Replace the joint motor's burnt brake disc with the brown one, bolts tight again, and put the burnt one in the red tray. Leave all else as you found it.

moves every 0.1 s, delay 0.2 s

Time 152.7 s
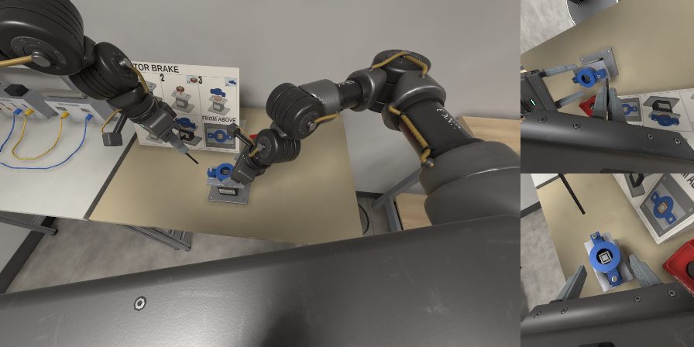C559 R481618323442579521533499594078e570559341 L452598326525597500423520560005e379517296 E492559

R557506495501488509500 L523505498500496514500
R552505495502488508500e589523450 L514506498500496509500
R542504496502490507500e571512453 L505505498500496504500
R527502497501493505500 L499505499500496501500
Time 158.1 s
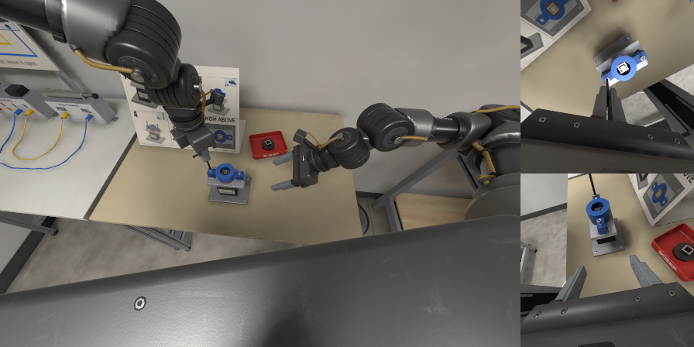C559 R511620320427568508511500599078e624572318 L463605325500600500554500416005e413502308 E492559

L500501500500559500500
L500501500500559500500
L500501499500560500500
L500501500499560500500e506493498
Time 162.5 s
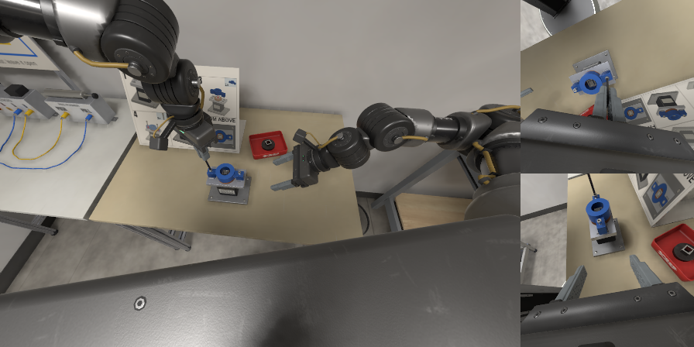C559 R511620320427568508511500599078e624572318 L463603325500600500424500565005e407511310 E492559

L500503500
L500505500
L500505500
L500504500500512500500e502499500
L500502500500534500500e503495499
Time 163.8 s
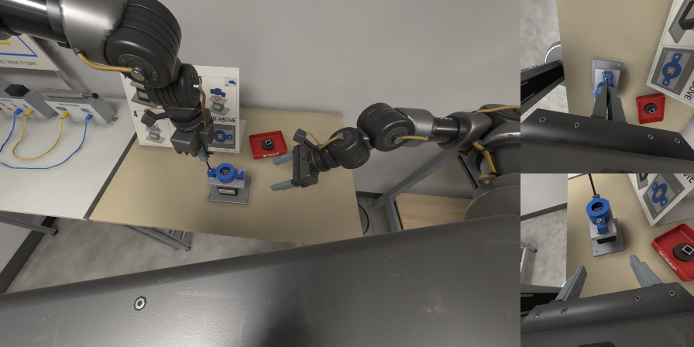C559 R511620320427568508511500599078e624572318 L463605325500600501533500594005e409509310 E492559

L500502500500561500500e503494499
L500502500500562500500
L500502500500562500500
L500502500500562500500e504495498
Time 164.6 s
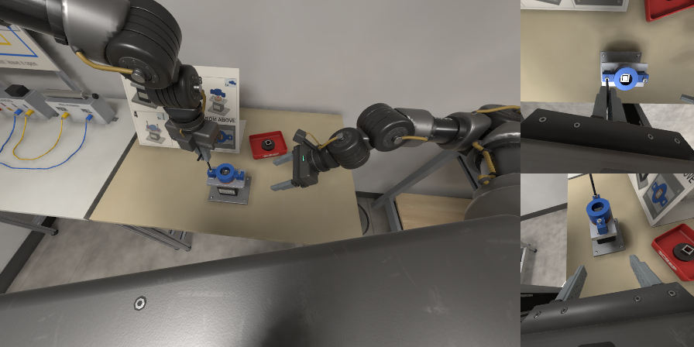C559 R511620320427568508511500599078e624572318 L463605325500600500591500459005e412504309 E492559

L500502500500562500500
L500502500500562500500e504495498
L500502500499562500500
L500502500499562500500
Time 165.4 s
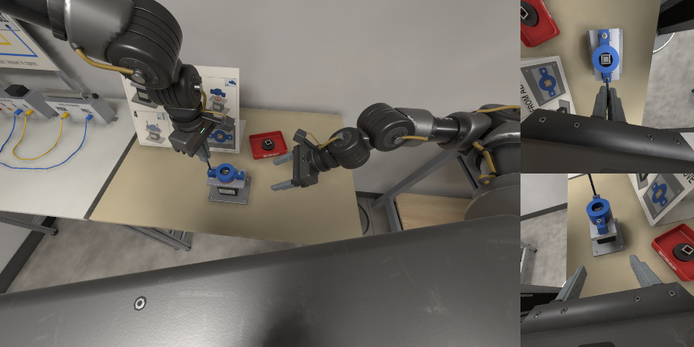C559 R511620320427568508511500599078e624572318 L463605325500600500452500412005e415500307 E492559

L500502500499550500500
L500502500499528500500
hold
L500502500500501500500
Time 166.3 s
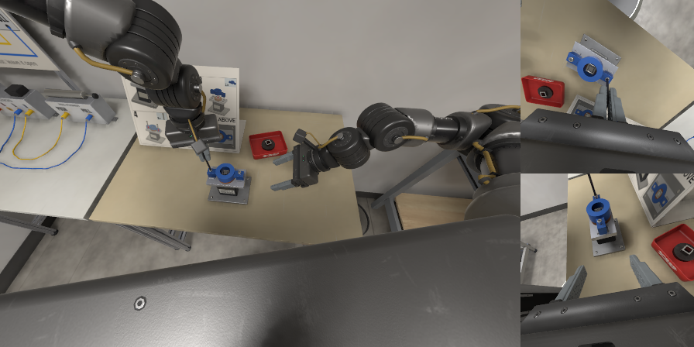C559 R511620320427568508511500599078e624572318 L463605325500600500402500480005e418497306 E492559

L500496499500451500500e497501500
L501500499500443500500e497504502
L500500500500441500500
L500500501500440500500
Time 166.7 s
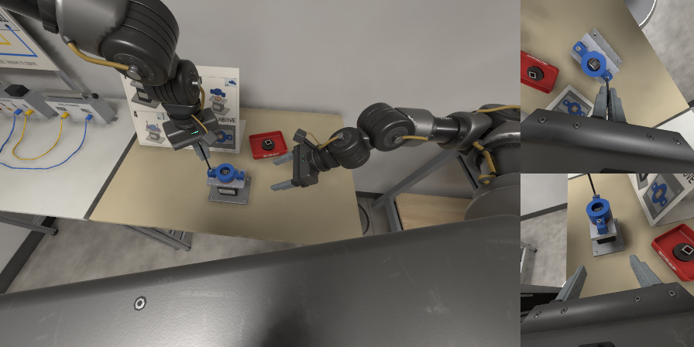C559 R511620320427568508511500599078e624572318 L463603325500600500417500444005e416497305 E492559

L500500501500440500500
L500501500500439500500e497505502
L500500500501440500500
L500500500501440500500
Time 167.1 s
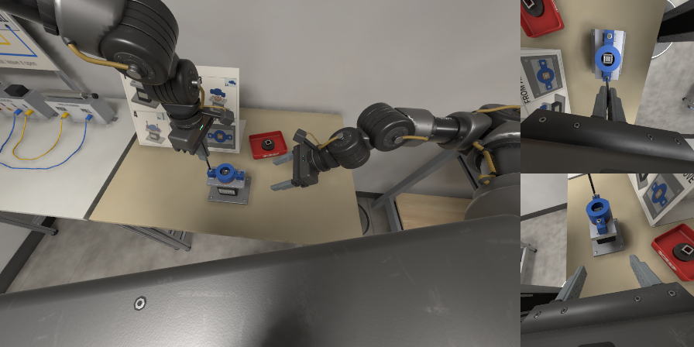C559 R511620320427568508511500599078e624572317 L463603325500600499482500402005e414499306 E492559

L500500500500439500500
L500500500499440500500e497506503
L500500500500440500500
L500500500500440501500
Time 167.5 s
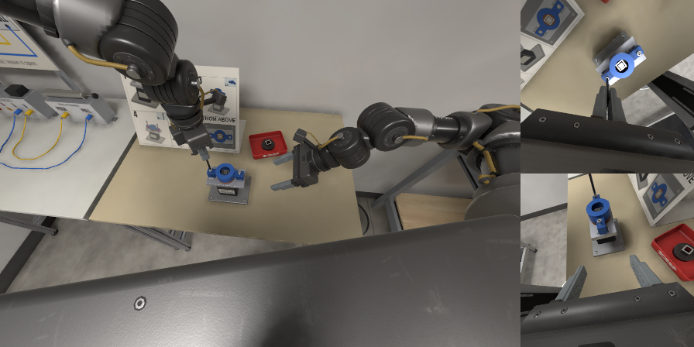C559 R511620320427568508511500599078e624572318 L463603325500600500559500419005e412502307 E492559

L500500499500440500500e497506502
L499500500500440500500
L499500500500440500500
L499500500500440500500e498505502
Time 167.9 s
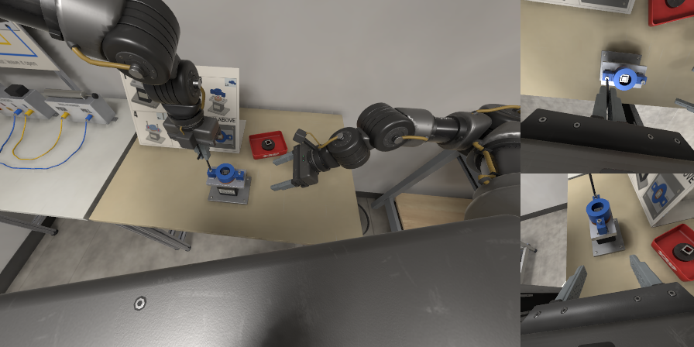C559 R511620320427568508511500599078e624572318 L463603325500600500599500487005e411504308 E492559

L500500500500439500500
L500500499500439500500
L500500499500440500500e498505502
L500500499500440500500
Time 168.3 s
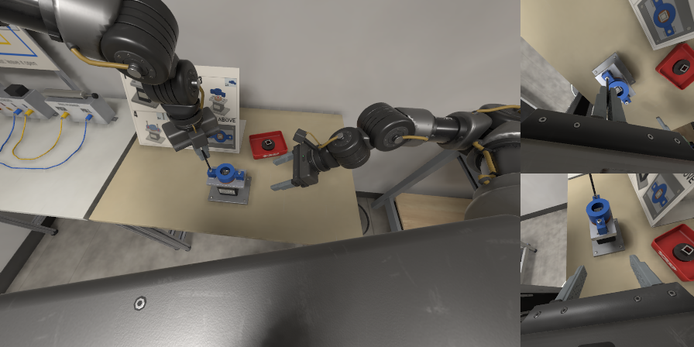C559 R511620320427568508511500599078e624572317 L463603325500600500578500563005e410506309 E492559

L500500500500439500500
L500500500499440500500
L500500500499439500500e499505502
L500500499500440500500
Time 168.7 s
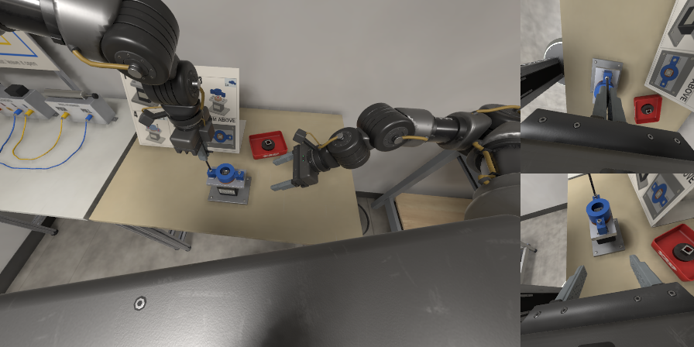C559 R511620320427568508511500599078e624572318 L463604325500600501508499600005e409509310 E492559

L500501499500444500500
L500500499500462500500
hold
hold
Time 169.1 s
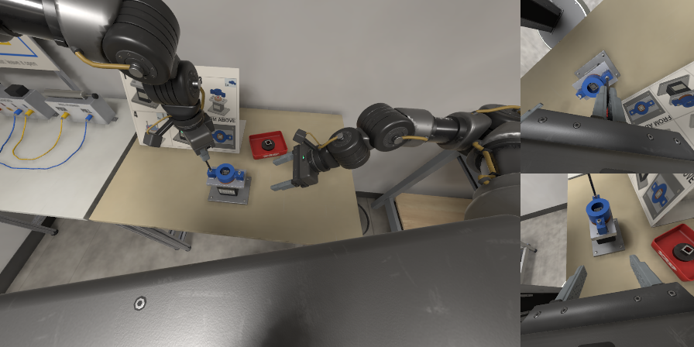C559 R511620320427568508511500599078e624572317 L463604325500600500435500576005e408511310 E492559

L500500500500500500500
hold
L500501500
L500503500
L500504499
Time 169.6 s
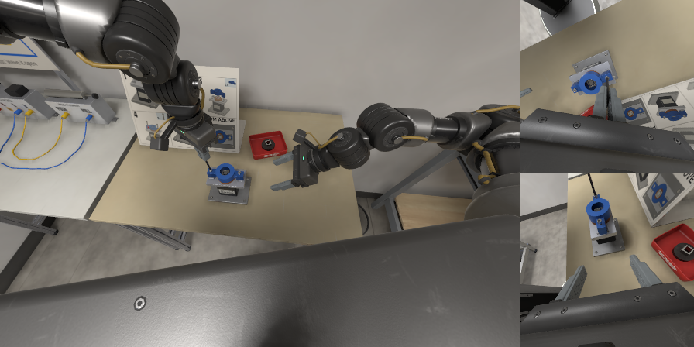C559 R511620320427568508511500599078e624572317 L463604325500600500424500565005e408512311 E492559

L500505499
L500504500500512500500
L500504500500534500500e503497499
L500504500500553500500e503495499
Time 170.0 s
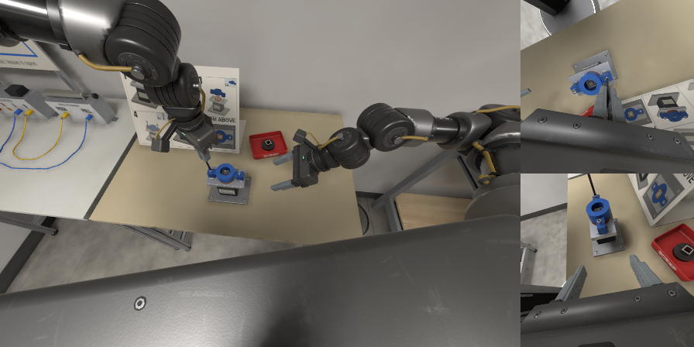C559 R511620320427568508511500599078e624572317 L463605325500600500424500565005e408512311 E492559

L500501500500561500500e503493498
L500501500500561500500
L500501500500562500500
L500501500500562500500e503494498
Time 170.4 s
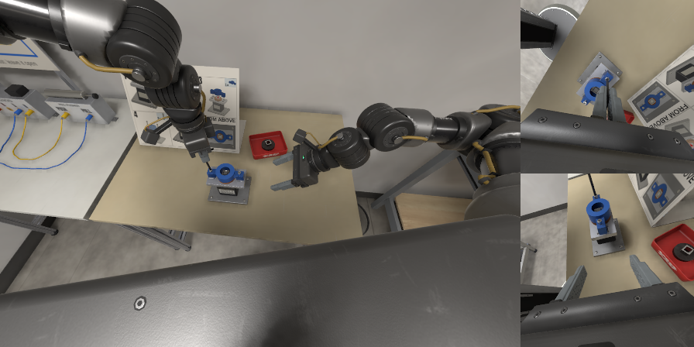C559 R511620320427568508511500599078e624572318 L463605325500600500471500596005e409511311 E492559

L500501500500562500500
L500502500500562500500
L500502500500562500500e504494498
L500502500500562500500
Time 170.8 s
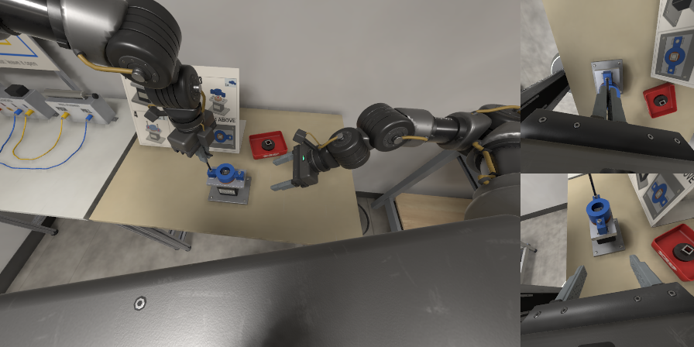C559 R511620320427568508511500599078e624572318 L463605325500600500551500586005e410508310 E492559

L500502500500562500500
L500502500500562500500
L500502500499562500500e505494498
L500502500499562500500
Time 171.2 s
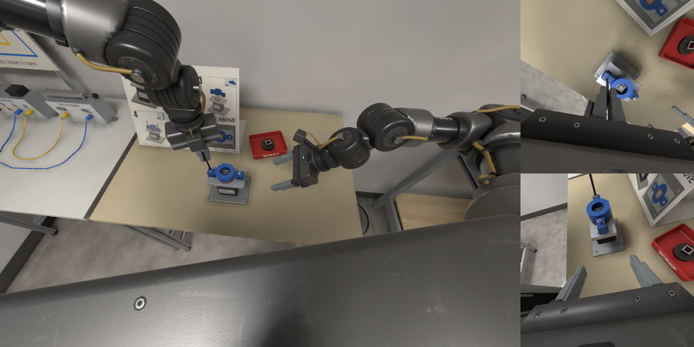C559 R511620320427568508511500599078e624572318 L463605325500600501598500520005e411506309 E492559

L500502500500562500500
L500502500500562500500
L500502500500562500500e505494498
L500502500500562500500
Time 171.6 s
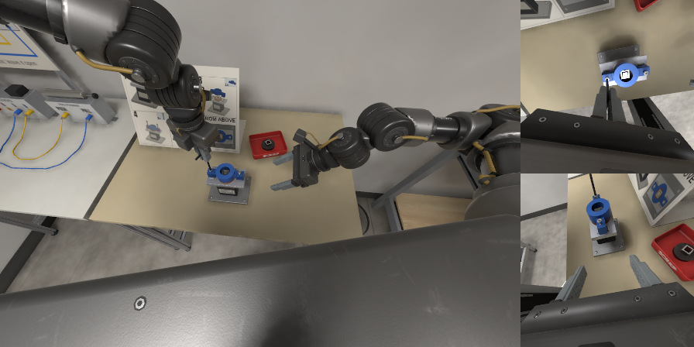C559 R511620320427568508511500599078e624572318 L463605325500600500581500442005e412504308 E492559

L500502500500562500500
L500502500499562500500e505494498
L500502500499562500500
L500502500500562500500
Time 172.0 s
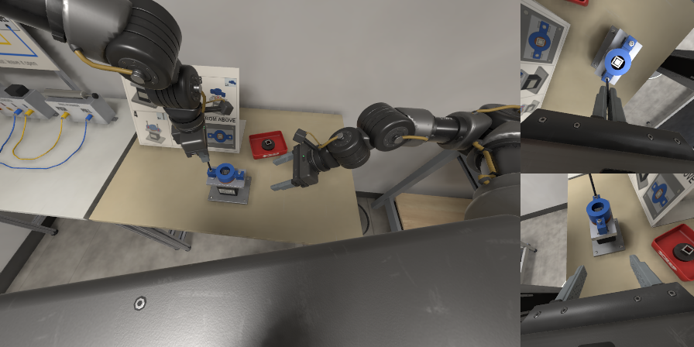C559 R511620320427568508511500599078e624572318 L463605325500600501512501401005e414501307 E492559

L500502499500562500500
L500502499500562500500e506494498
L500502500499562500500
L500502500499550500500
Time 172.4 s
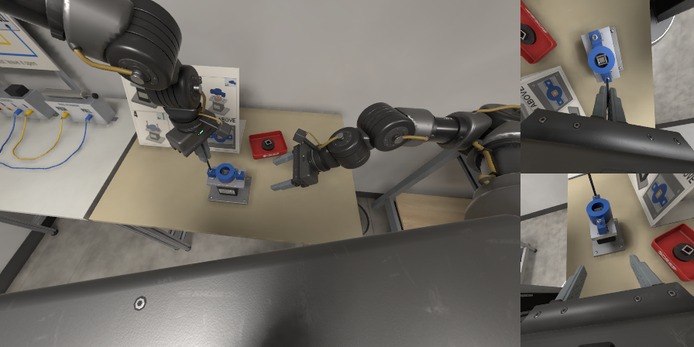C559 R511620320427568508511500599078e624572318 L463605325500600501435500424005e416499306 E492559

L500502500499528500500
hold
hold
hold
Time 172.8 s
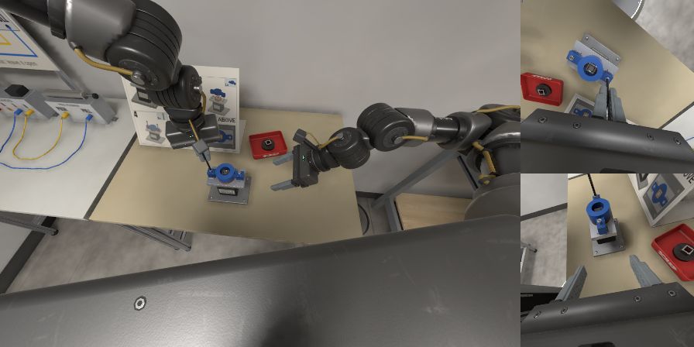C559 R511620320427568508511500599078e624572318 L463605325500600500402500478005e417497306 E492559

L500497499500493500500
L500493499500485500500
L500493500500467500500e497497497
L500496500500452500500e496501500
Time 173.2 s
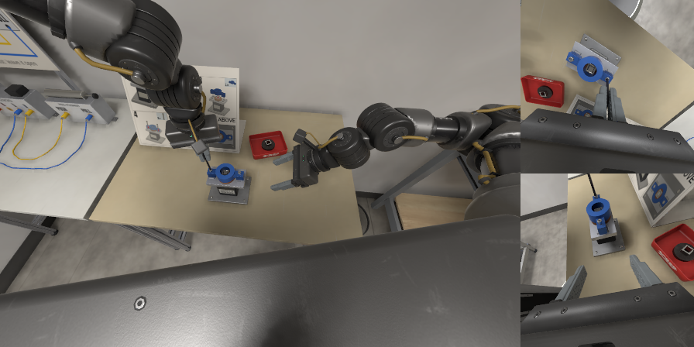C559 R511620320427568508511500599078e624572318 L463605325500600500403500477005e417497306 E492559

L500499500500442500500e495504502
L500500500500440500500
L500501501500440500500
L500500500500440500500e496506502
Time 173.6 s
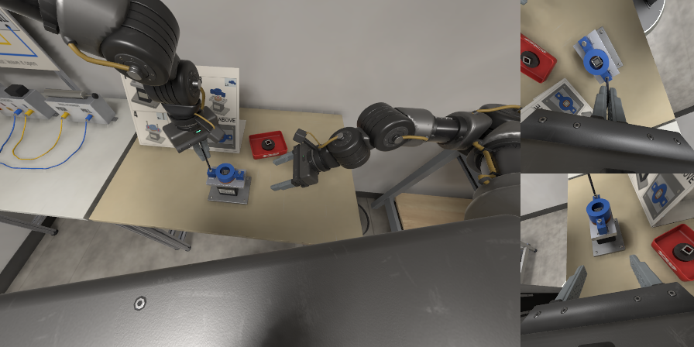C559 R511620320427568508511500599078e624572318 L463603325500600500429500429005e416497305 E492559

L500500500500440500500
L500500500501440500500
L500500500501439500500
L500500500500439500500e497505502
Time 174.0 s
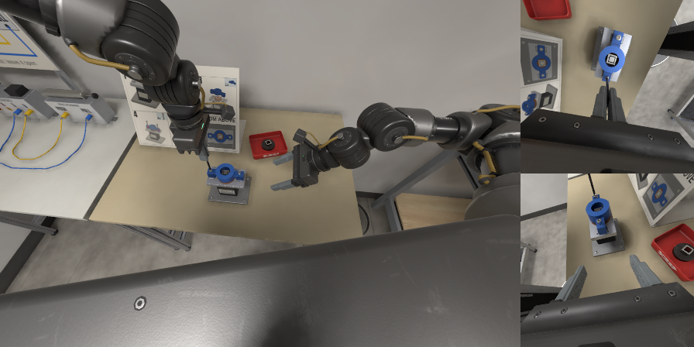C559 R511620320427568508511500599078e624572317 L463603325500600500502500400005e414499306 E492559

L500500500500439500500
L500500500500439500500
L500500500500440500500e497506503
L500500500500440500500
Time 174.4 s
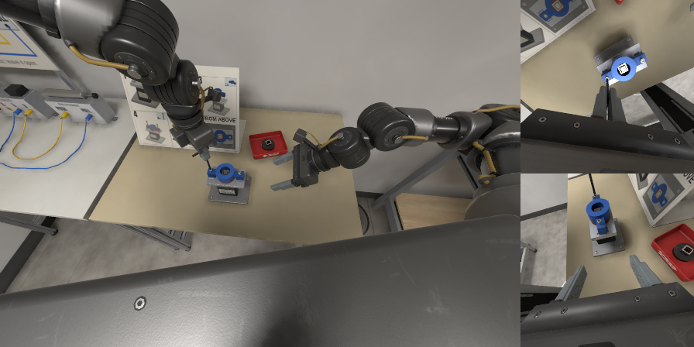C559 R511620320427568508511500599078e624572318 L463603325500600500574500433005e412502307 E492559

L499500500500440500500
L499500500500440500500e497505502
L499500500500440500500
L500501499500439500500
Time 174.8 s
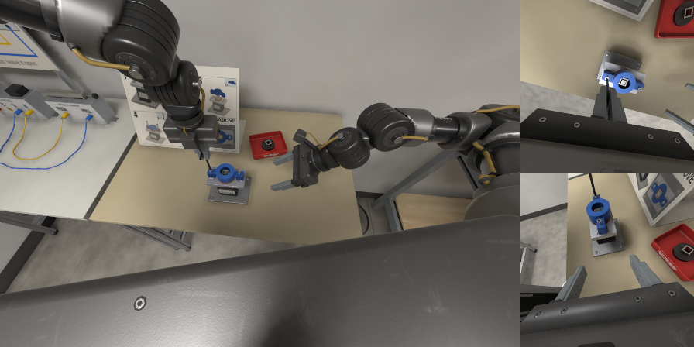C559 R511620320427568508511500599078e624572318 L463604325500600500600500508005e411505308 E492559

L500501499500439500500e498506502
L500500500499439500500
L500500500499440500500
L500500499500440500500e498505502
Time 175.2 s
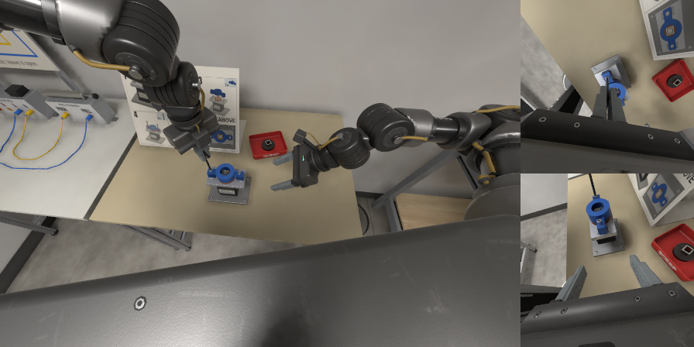C559 R511620320427568508511500599078e624572317 L463604325500600501563499577005e410507309 E492559

L500500499500440501500
L500499499500439500500
L500500499500439500500e497506502
L500500500500443500500
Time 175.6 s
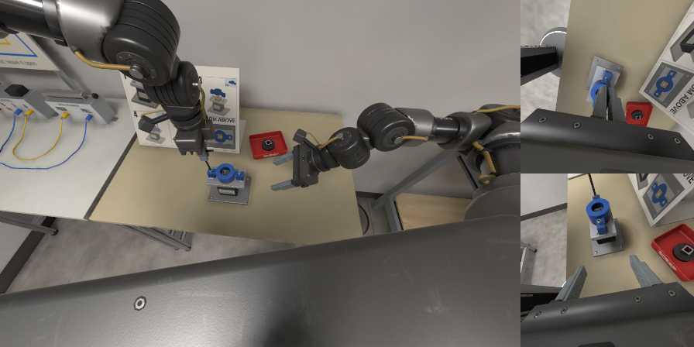C559 R511620320427568508511500599078e624572317 L463604325500600500488500599005e409509310 E492559

L500500500500463500500
L500500500500484500500
hold
hold
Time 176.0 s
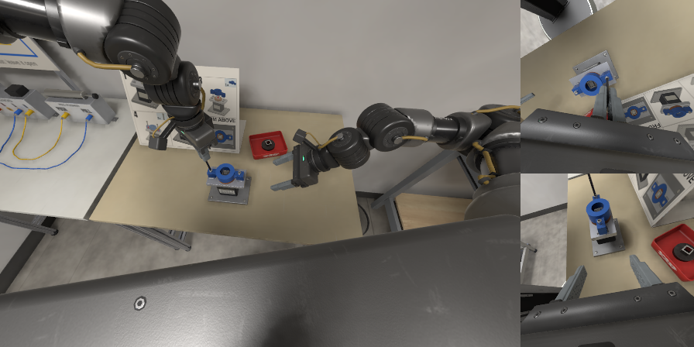C559 R511620320427568508511500599078e624572317 L463604325500600500426500567005e408511311 E492559

L500501500500500500500
L500503500
L500505500
L500505500500503500500
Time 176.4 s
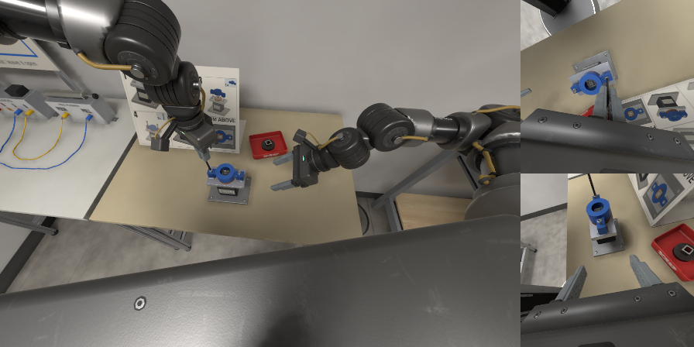C559 R511620320427568508511500599078e624572318 L463604325500600500424500565005e408512311 E492559

L500503499500523500500
L500503500500544500500e502496499
L500501500500558500500
L500501500500561500500
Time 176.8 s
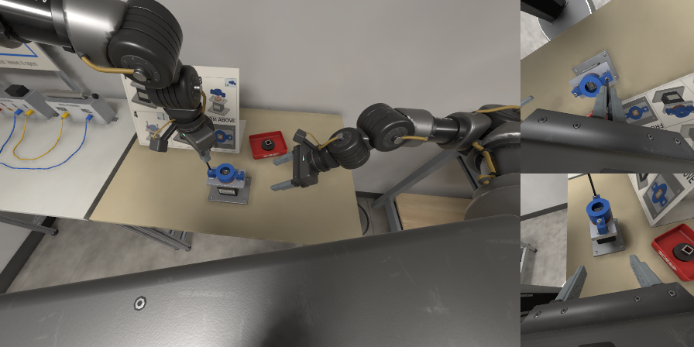C559 R511620320427568508511500599078e624572318 L463606325500600500437500577005e408513311 E492559

L500501500500562500500e503494498
L500501500500562500500
L500501500500562500500
L500501500500562500500e503494498
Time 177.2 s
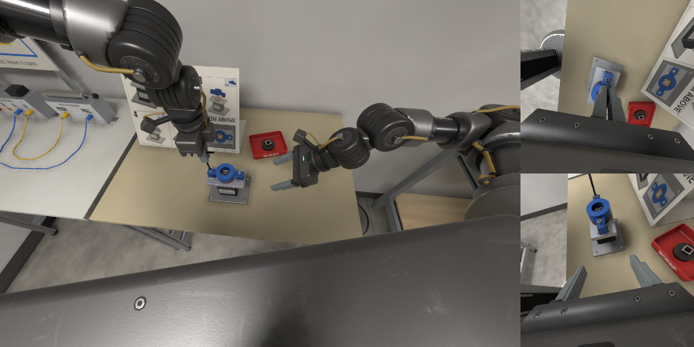C559 R511620320427568508511500599078e624572318 L463606325500600500513500599005e409510311 E492559

L500501500499562500500
L500501500500561500500
L500501500500562500500e504494498
L500501500500561500500
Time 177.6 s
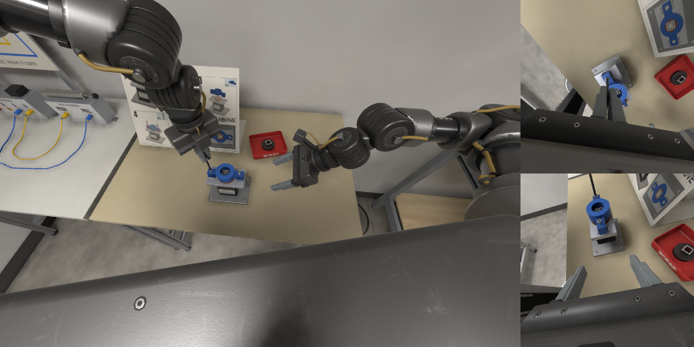C559 R511620320427568508511500599078e624572318 L463606325500600500582500558005e410508310 E492559

L500501500500561500500
L500501500500562500500e504494498
L500501500500562500500
L500501500499561500500
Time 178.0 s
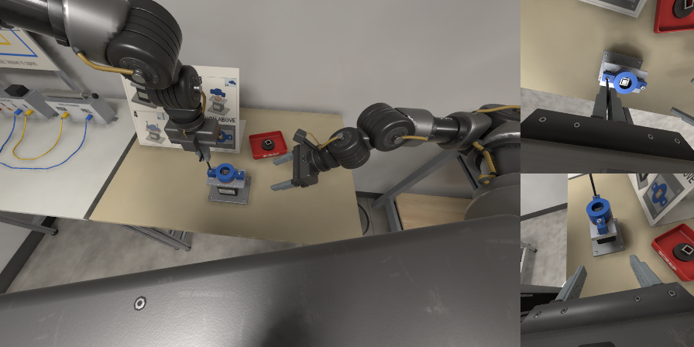C559 R511620320427568508511500599078e624572318 L463606325500600501598500479005e411505309 E492559

L500501500500562500500e505494498
L500501500500562500500
L500501500500562500500
L500501500500562500500e505493497
